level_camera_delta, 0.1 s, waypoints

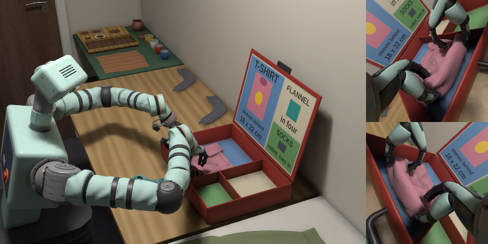R 23 1037 1430, -5 100 3, 71 2 71, 41, tips 13 13 104, 18 66 105, 3 66 105. L -23 1035 1544, -3 100 -5, -100 -3 0, 41, tips 13 -12 104, 17 -66 106, 4 -66 105. Base. Camera 1882, -1 51 86, 100 2 0

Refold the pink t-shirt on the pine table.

R501480500500500500501t500500500i500501501m500500500 L501481501500500500499t500500500i500499500m500499500 B500500500
